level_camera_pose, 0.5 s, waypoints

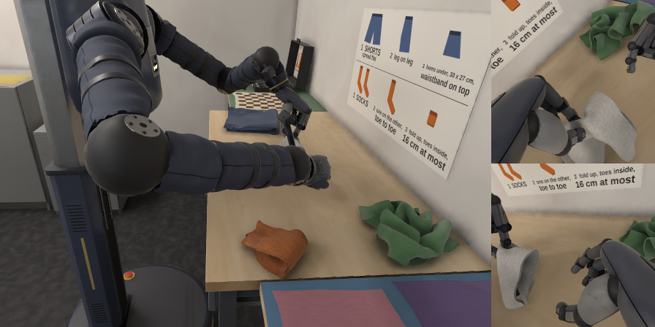R 151 375 718, -21 63 75, 96 -2 28, 30, tips 15 16 124, 15 78 125, 6 44 74, -10 40 66, -21 39 60. L 146 337 860, -8 99 -13, -98 -6 16, 0, tips 15 -32 124, 17 -49 125, 6 -45 63, -10 -43 56, -22 -42 51. Base. Camera 624, 2 45 89, 100 -4 0
R538594429479563575596498528030t500500500i500500500m500500500r500500500l500500500 L537584465492599487402494516000t500500500i500500500m500500500r500500500l500500500 B500500500

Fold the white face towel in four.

R538594430480561576597500525030m500499499 L536584465494599487401496517000t503470487i506529483
